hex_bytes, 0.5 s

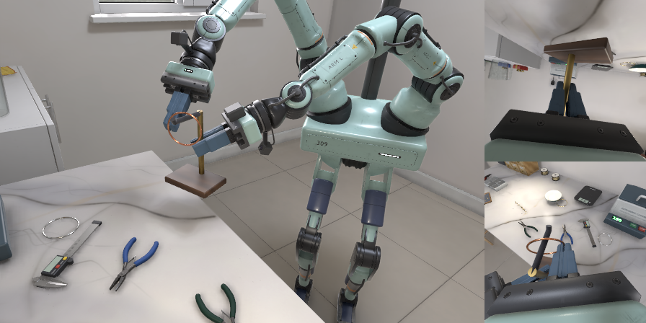R -126 253 616, -26 63 -73, -96 -12 23, 1. L -76 309 631, -88 39 -27, 29 0 -96, 11. Camera 468, 2 47 88, 100 -4 0

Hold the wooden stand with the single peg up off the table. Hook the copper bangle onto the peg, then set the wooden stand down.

7DC7FB81D800800800D92800800800800800800FFF
